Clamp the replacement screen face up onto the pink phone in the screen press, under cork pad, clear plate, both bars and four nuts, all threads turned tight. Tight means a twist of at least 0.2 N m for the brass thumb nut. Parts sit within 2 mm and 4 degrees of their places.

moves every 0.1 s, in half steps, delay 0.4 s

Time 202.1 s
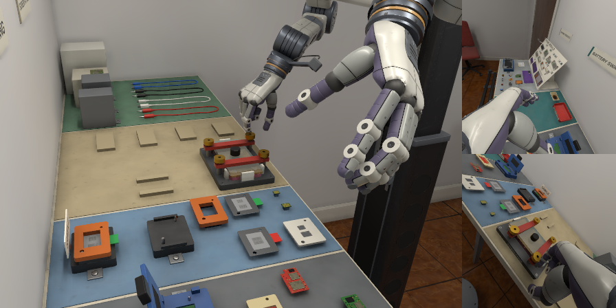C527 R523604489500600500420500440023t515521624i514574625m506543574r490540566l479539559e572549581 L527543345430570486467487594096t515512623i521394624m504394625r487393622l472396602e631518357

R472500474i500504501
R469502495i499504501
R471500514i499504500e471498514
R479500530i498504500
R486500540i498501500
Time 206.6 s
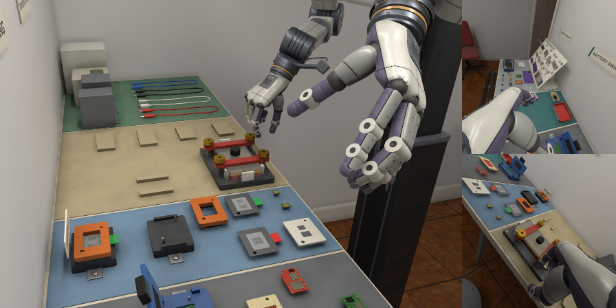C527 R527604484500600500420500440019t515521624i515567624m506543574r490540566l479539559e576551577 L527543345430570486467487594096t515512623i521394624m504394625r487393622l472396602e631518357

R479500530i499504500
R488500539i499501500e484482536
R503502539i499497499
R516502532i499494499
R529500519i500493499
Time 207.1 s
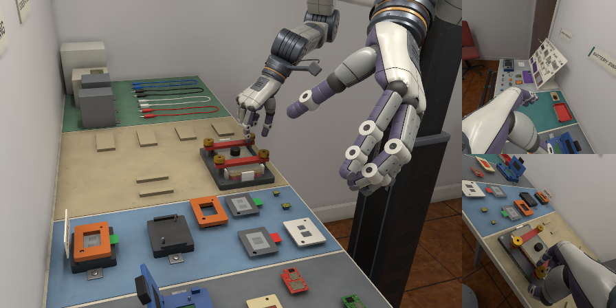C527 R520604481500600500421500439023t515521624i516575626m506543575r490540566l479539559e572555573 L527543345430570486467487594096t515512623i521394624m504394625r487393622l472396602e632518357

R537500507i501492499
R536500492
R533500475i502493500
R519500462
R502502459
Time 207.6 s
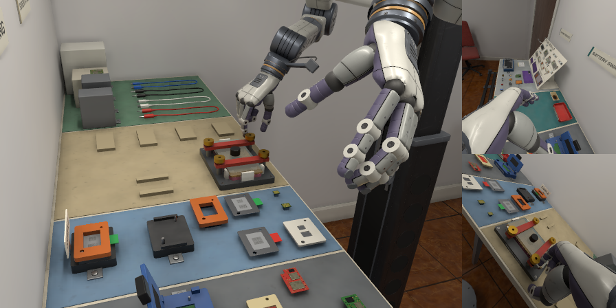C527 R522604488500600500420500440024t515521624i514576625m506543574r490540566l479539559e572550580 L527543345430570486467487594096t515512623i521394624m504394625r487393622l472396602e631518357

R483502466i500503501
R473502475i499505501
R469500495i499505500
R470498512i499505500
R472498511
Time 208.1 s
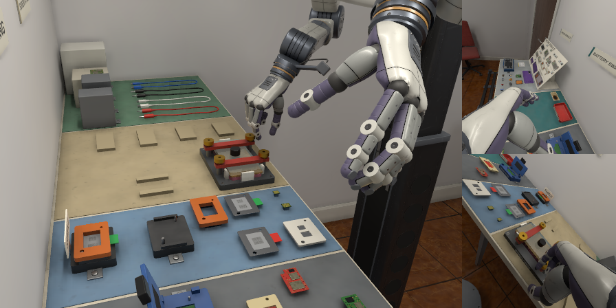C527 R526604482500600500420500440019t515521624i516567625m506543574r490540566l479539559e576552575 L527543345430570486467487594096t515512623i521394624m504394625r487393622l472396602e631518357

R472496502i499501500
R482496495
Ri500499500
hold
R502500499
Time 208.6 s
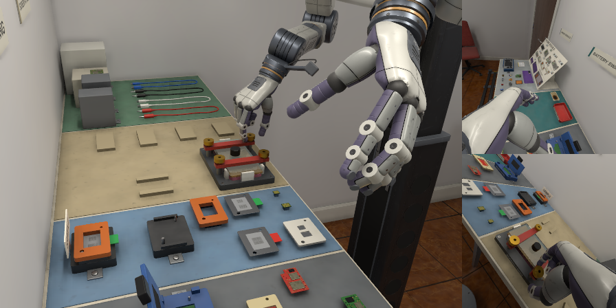C527 R519604481500600500420500439023t515521624i515574625m506543575r490540566l479539559e571555573 L527543345430570486467487594096t515512623i521394624m504394625r487393622l472396602e631518357

Ri500499500
R505502511
R512506530
R520506541
R521504539
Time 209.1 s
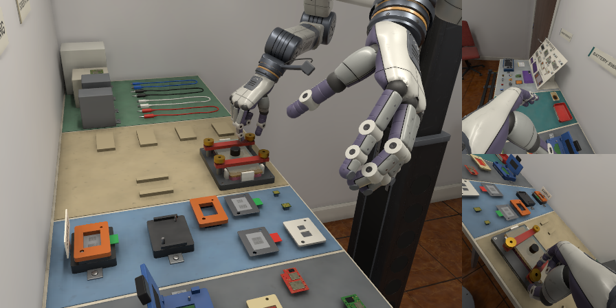C527 R517604480500600500420500439022t515521624i515573625m506543574r490540566l479539559e569556572 L527543345430570486467487594096t515512623i521394624m504394625r487393622l472396602e631518357

R526502527i500495499
R532502516i501492499
R535500499i501491499
R535500481i502492499e517502489
R524500466
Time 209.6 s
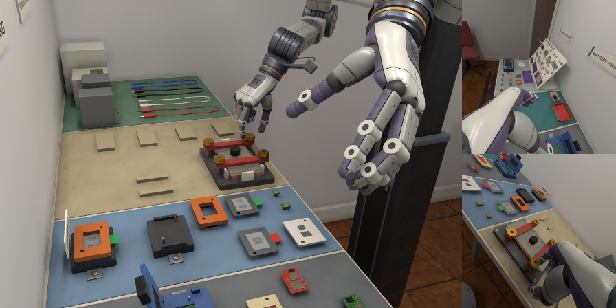C527 R520604487500600500420500440025t515521624i514578626m506543574r490540566l479539559e572552578 L527543345430570486467487594096t515512623i521394624m504394625r487393622l472396602e631518357

R508500461i501499500
R489500463i500501501
R476500469i500503501
R469500486i499504501
R467500505i499506501
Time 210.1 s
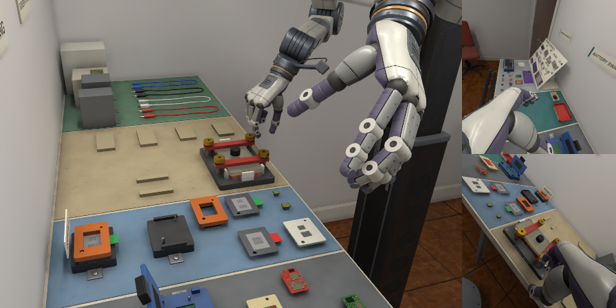C527 R527605485500600500420500440019t515521624i516567624m506543574r490540566l479539559e576550578 L527542345430570486467487594096t515512623i521394624m504394625r487393622l472396602e631518357

R474502524i499505501
R478502537i498505501
R493502541
R509502538i499496499
R524500526i500493499
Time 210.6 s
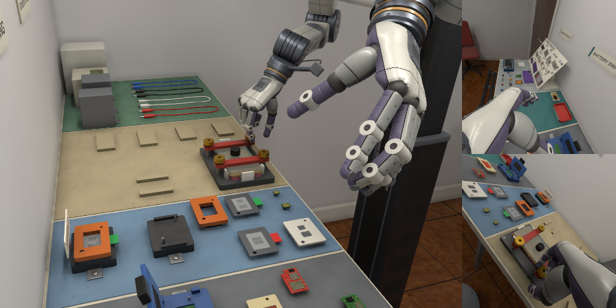C527 R522604480500600499421500439022t515521624i517572626m506543575r490540566l479539559e573555572 L527543345430570486467487594096t515512623i521394624m504394625r487393622l472396602e632518357

R533500513i500492499
R534500497i501492499
R533500482i501492499
R525500468i501495499
R510500462i501500500
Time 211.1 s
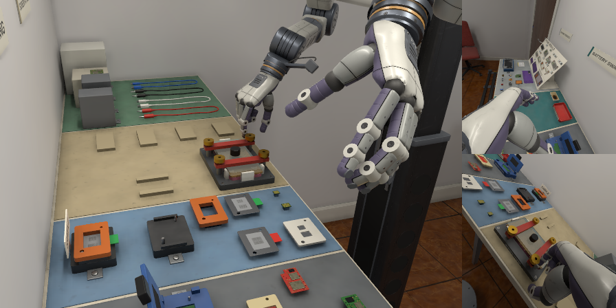C527 R521605488500600500420500440025t515521624i513577626m506543574r490540566l479539559e573550579 L527543345430570486467487594096t515512623i521394624m504394625r487393622l472396602e631518357

R492500461
R478502468i500504501
R468502484i499505501
R470500506i499505501
R474500524i499505501
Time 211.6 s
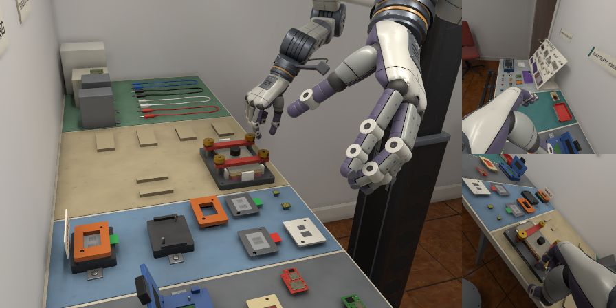C527 R526604483500600500420500440019t515521624i516566624m506543574r490540566l479539559e577551576 L527543345430570486467487594096t515512623i521394624m504394625r487393622l472396602e631518357

R482500537i499503500
R488490535
R492466526i499495499e485488525
R496458511i500493499
R499472503i500495500
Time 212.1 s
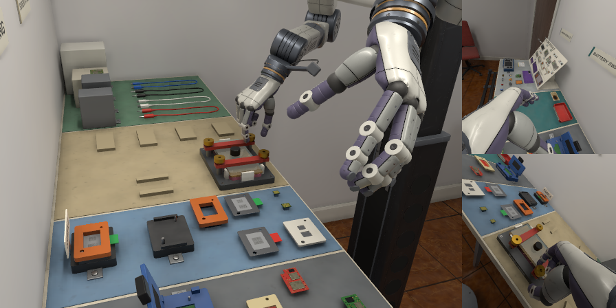C527 R520604482500600500421500439024t515521624i516577626m506543575r490540566l479539559e573554573 L527543345430570486467487594096t515512623i521394624m504394625r487393622l472396602e632518357

Ri500498500
hold
hold
Ri500501500
Rt500497501i501505501m500500504
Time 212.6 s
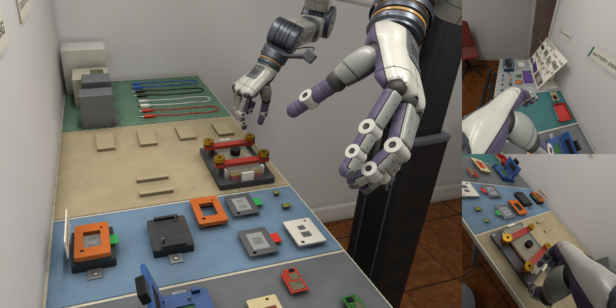C527 R519599486500600500420500439022t515521624i515572625m506543574r490540566l479539559e570552578 L527543345430570486467487594096t515512623i521394624m504394625r487393622l472396602e631519357

R500500500t500487502i502513502m499505522
Rt500476501i505524501m498528544
Rt501473498i505524499m498552544
Rt501480497i506519497m501552526
Rm502537507
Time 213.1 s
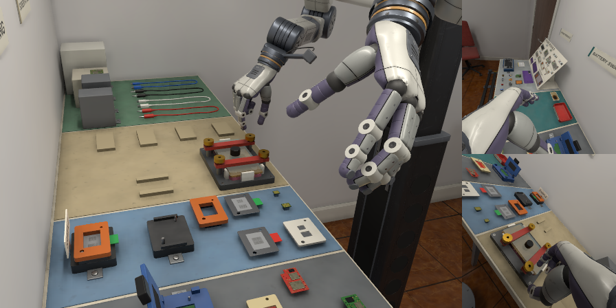C527 R519599486500600500420500439025t515519625i515576626m506543577r490540566l479539559e570552578 L527543345430570486467487594096t515512623i521394624m504394625r487393622l472396602e631519357

Ri503504499m502517500
hold
R500500500500498500500t500504501i501495501m500494500
R500500500500490500500t500511501i500488501m500489500
R499500498500480500500t500515501i500487501m500489500
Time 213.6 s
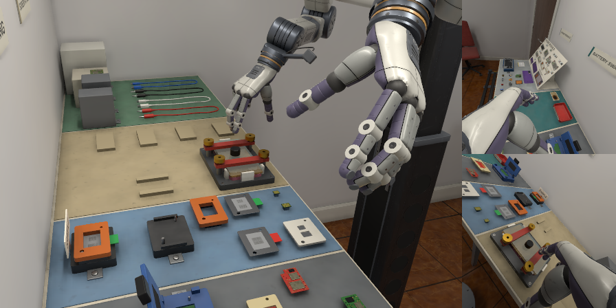C527 R519599486500600500420500439096t515489623i523605625m506602626r490540566l479539559e570552578 L527543345430570486467487594096t515512623i521394624m504394625r487393622l472396602e631519357

R498500496500462500500t500512500i500489500m500489500
R498502496500446500500t499511500i500490500m500488500
R496502497500436500500t499512500i500490500m500488500
R498502496500432500500t500513500i500490500m500488500
R497500495499430498500t500511500i500489500m500488500
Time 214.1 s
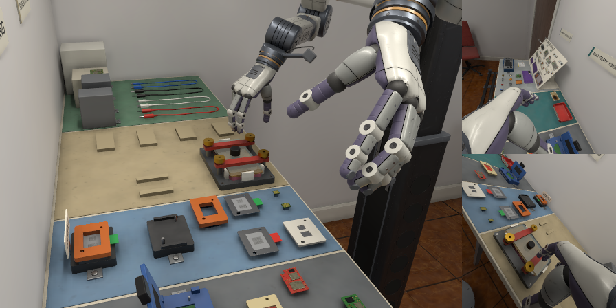C527 R519599486500600500426500433077t516501625i524592626m506594625r490540566l479539559e567551579 L527543345430570486467487594096t515512623i521394624m504394625r487393622l472396602e631519357

R499500494499430498500t500509500i500493500m500495500
R497500495499430498500t500502500i500494500m500495500
R499500494500430500500t500503500
R497500495500428500500t500502499i500496499m500497499
R499502494499428498500t501508499i500495499m500495499r500501498l500501498
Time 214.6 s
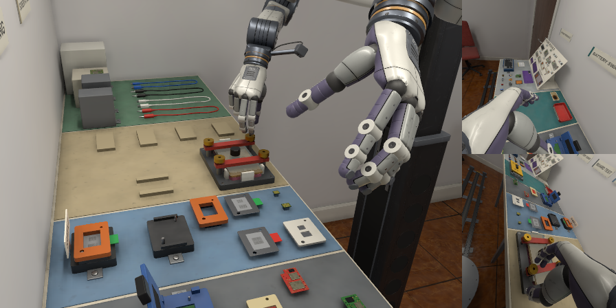C527 R518599485500600500472500404043t515518625i524576626m506575626r490540566l479539559e543544588 L527543345430570486467487594096t515512623i521394624m504394625r487393622l472396602e631519357

R499502494499430498500t500501500i500499500m500499500r500500501l500501500
R499500494499430498500i500501500m500501500r500500501l500500501
R499500494500430500500
R499500494500430500500
R499500494500430500500t500499500i500501500
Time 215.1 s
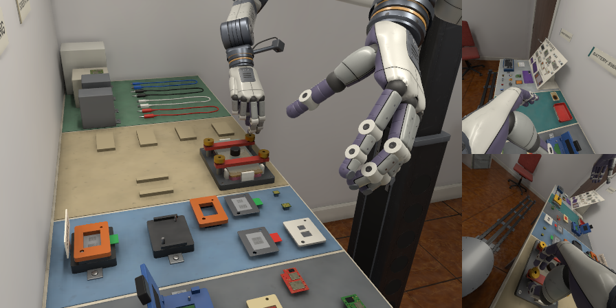C527 R518599483500600500530501405030t515525624i524569625m506570625r490540565l478539558e520536586 L527543345430570486467487594096t515512623i521394624m504394625r487393622l472396602e631519357

R499500494502428499500
R499502494502428499500
R499502494502430499500
R499504494500434500500
R499506494500438500500
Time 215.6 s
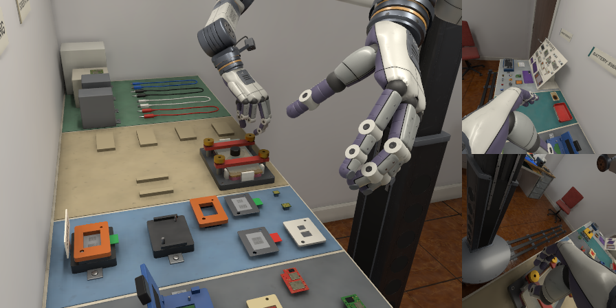C527 R517599482499600500578500437034t515522624i524571625m506572625r490540566l478539560e508536575 L527543345430570486467487594096t515512623i521394624m504394625r487393622l472396602e631519357

R498514496500452500500
R499522498500468500500
R500526500500484500500
R500522500
R500512500
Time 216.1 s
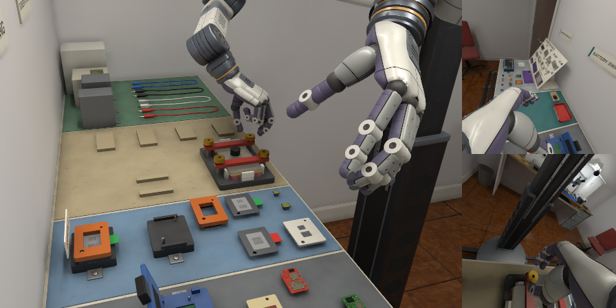C527 R517600481500600500599500488035t515522624i524571625m506572625r490540566l478539560e499538560 L527543345430570486467487594096t515512623i521394624m504394625r487393622l472396602e631519357

hold
hold
Rt500502500i500498500m500498500
Rt500512500i500489500m500489500
Ri500489500
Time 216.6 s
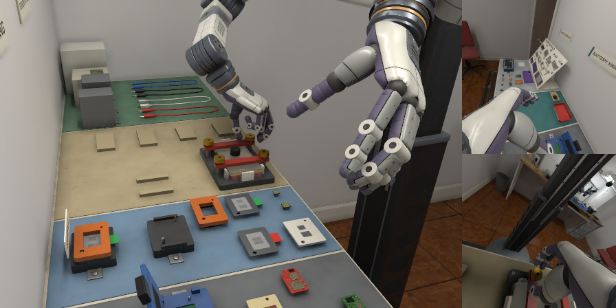C527 R517605480500600500600500498035t515522624i524571625m506572625r490540566l478539560e498539555 L527543345430570486467487594096t515512623i521394624m504394625r487393622l472396602e631519357

Rt500511500i500489500m500489500
Rt501506498i499498499m500499499r500500499l501500499
Rt502520493i498493497m500493496r500500497l501500497
Rt504532486i497487494m499488493
R500502500500520500500t504533485i498485494m499486493r500500497l501500497
R503500501500546500500i498484494r500500497l501500497
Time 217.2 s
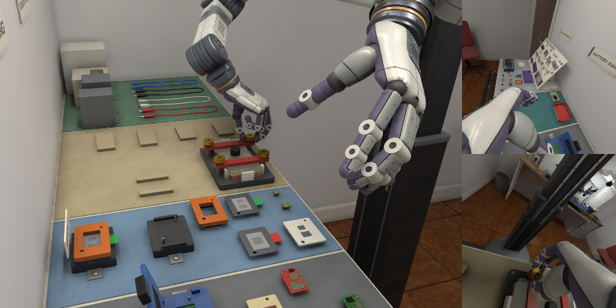C527 R517605480499600500600501498019t515529625i524563626m506563626r490540566l478539560e498539555 L527543345430570486467487594096t515512623i521394624m504394625r487393622l472396602e631519357

R504500500500566500500t504533485i497481493m500484493r500500497
R504500500499572498500r500500497l500500498
R504500498499574498500t505534484i497482493r500500497l500500498
R502500499500574500500
R502500499500574500500t505533485i497484494r500501498l500501498
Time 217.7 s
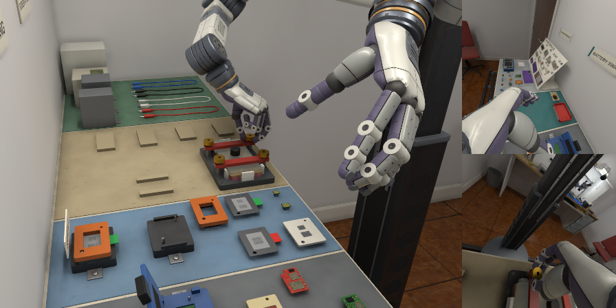C527 R517605480499600500599501485015t515532624i524563625m505562624r490540562l479539556e500539558 L527543345430570486467487594096t515512623i521394624m504394625r487393622l472396602e631519357

R504500498500574500500
R504500498498554501500t506532485i496485494m500485493r499501498
R502498499498528501500
R501500497t506531486m500486494r499501499l500501499
hold
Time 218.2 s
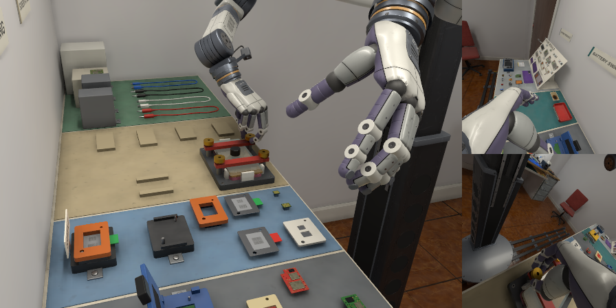C527 R517605481500600501573501432015t514532624i525561625m505562625r491540558l479539553e509539572 L527543345430570486467487594096t515512623i521394624m504394625r487393622l472396602e632519357

hold
R502498499500522500500t506532486r500502499l500501500
R504500498500544500500
R504500498500558500500
R504500498500560500500
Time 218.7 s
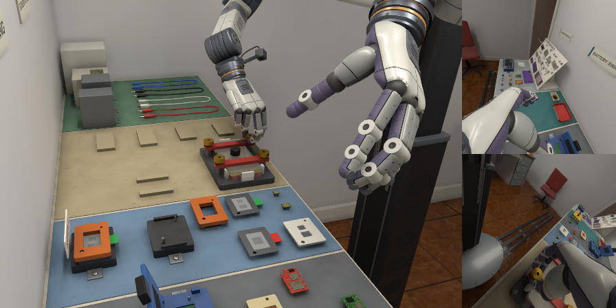C527 R517605480500600500555501416015t514531624i525561625m506562625r490541557l478541551e513539577 L527543345430570486467487594096t515512623i521394624m504394625r487393622l472396602e631519357

R504500498500560500500
R501500497500560500500
R501500497500560500500
R501500497500556500500t510532486i496487495m499484493
R499500498500538500500
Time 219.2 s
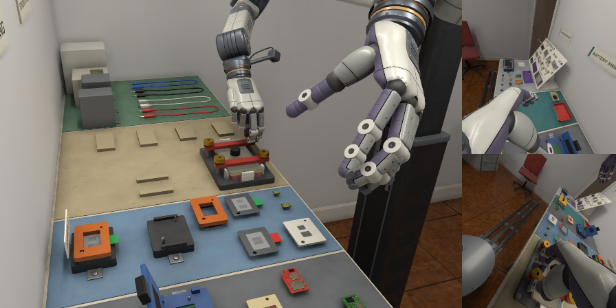C527 R517605481500600501525501403015t513532624i525561625m506562625r490543556l478542551e520540582 L527543345430570486467487594096t515512623i521394624m504394625r487393622l472396602e631519357

hold
R498500496500506500500t513532486
R499500498
hold
hold
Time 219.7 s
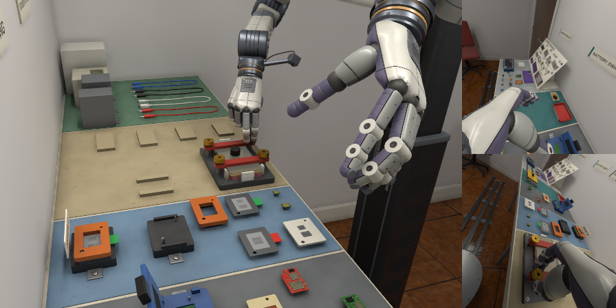C527 R518605480501600500481500402015t510532624i523561625m507563625r490543556l478542551e535545584 L527542345430570486467487594096t515512623i521394624m504394625r487393622l472396602e631519357

hold
R501500497500522500500
R501500497500544500500
R503500496500560500500
R501500497500558500500
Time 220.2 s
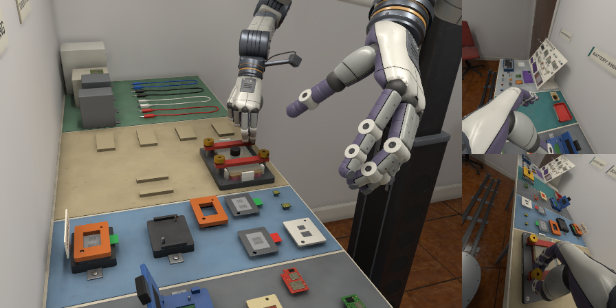C527 R517605480500600500479500402016t514531624i523561625m507562625r490543556l478542551e536545584 L527543345430570486467487594096t515512623i521394624m504394625r487393622l472396602e631519357

R501500497500540500500
hold
hold
hold
R499500498500524500500t512532486i498486495
